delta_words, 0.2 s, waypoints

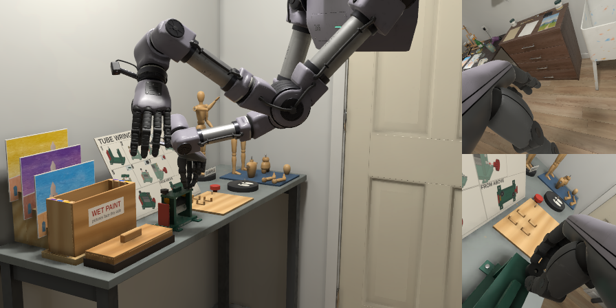R -137 476 1893, 0 100 1, 37 -1 93, 19, tips 16 28 124, 22 61 125, 5 62 125, -12 43 56, -28 40 51. L -190 228 1225, -12 99 -2, -15 0 99, 96, tips 15 12 123, 26 -105 124, 5 -106 125, -16 -106 122, -40 -102 103. Base. Camera 601, 0 20 98, 100 0 0

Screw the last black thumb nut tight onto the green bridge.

R up 5 near 1 ccw 50 open 4t499497500i500502499m500502500r500499501l500499501 L right 1 down 1t500500500 B500500500
